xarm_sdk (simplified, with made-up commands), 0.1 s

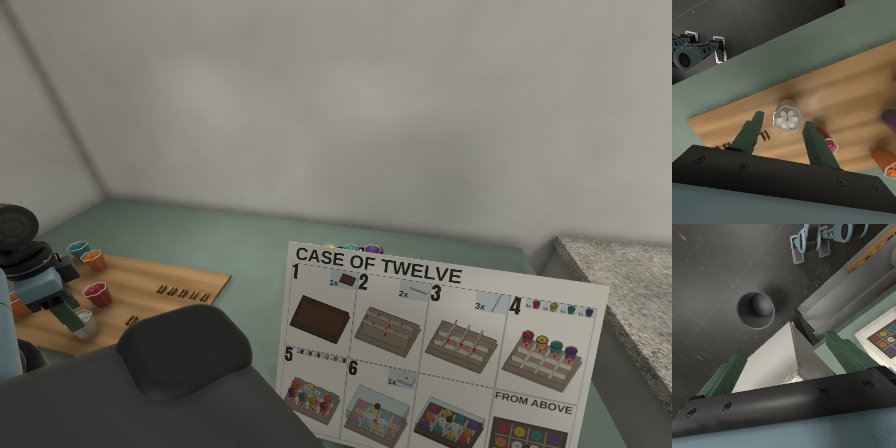R 330 -303 189, 0 1 -100, 0 100 1, 110. L 69 660 79, 1 -1 -100, 7 100 -1, 55. Base. Head 42 35. Camera 158 59 524, 61 55 -57, 67 -74 0
right.set_servo_cartesian([329.8, -302.8, 189.4, 179.5, -0.2, -179.9])
right.set_gripper_position(850)
left.set_servo_cartesian([68.8, 660.4, 78.7, -179.2, 0.8, 176.2])
left.set_gripper_position(426)
base.move(0.0, 0.0, 0.0)
head.move(42.0, 34.9)

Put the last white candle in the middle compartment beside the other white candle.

left.set_servo_cartesian([69.6, 664.0, 66.2, -179.9, 0.7, 176.7])
base.move(-0.2, -0.1, 0.0)
